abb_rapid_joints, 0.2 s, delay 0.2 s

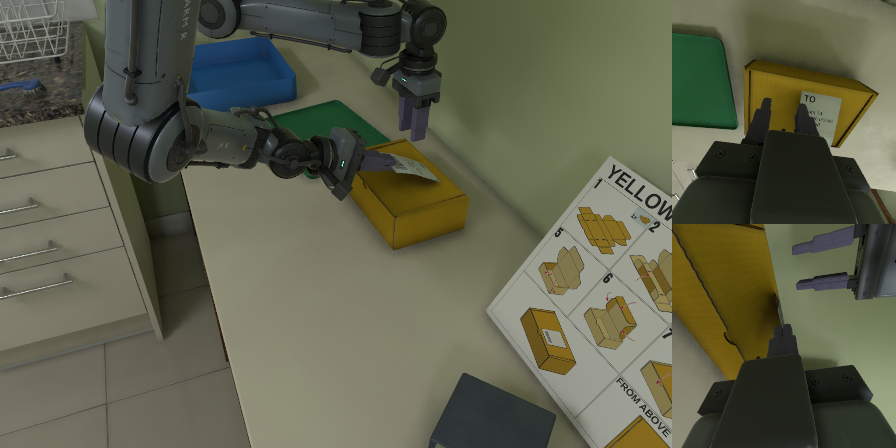R joints -21 -3 -59 71 46 13 -85, 271 95 929, 91 25 -34, 32 9 94, 0. L joints -12 5 -20 104 32 -91 4, 342 185 942, 0 0 -100, 27 -96 0, 36. Torso joints 670. Base. Camera 66 -722 1461, 10 77 -63, 99 -14 -1
T_ROB_R: MoveAbsJ [-20.7,-2.9,-59.5,70.8,46.2,13.0,-84.6], vmax, fine, tool0;
T_ROB_R: g_MoveTo 0.3;
T_ROB_L: MoveAbsJ [-12.0,5.3,-19.7,104.1,31.7,-91.1,4.5], vmax, fine, tool0;
T_ROB_L: g_MoveTo 36.1;
Set_torso [669.9];
Set_base [0.0,0.0,0.0];

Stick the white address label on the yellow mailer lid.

T_ROB_R: MoveAbsJ [-19.9,-5.3,-57.9,62.7,45.9,17.7,-81.2], vmax, fine, tool0;
T_ROB_R: g_MoveTo 0.2;
T_ROB_L: MoveAbsJ [-7.6,3.3,-27.3,97.4,33.0,-88.8,10.2], vmax, fine, tool0;
Set_base [-0.1,-0.2,0.0];
